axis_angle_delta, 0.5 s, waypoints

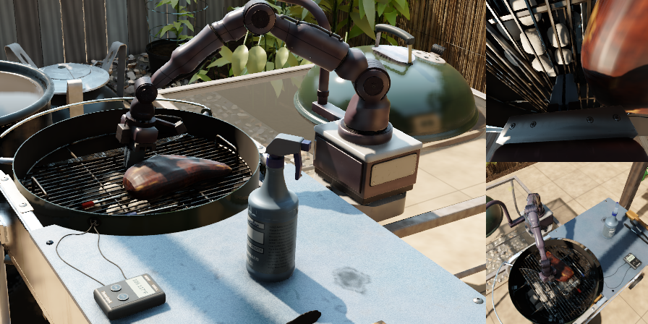R 500 -234 817, 18 -8 -98, 0 100 -8, 2. Camera 1157 1297 1641, -48 -76 -44, -85 52 2

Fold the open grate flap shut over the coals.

position: -0.1 -2.5 3.4; rotation: -0.96 -0.27 0.06 12.4; gripper: 0.6
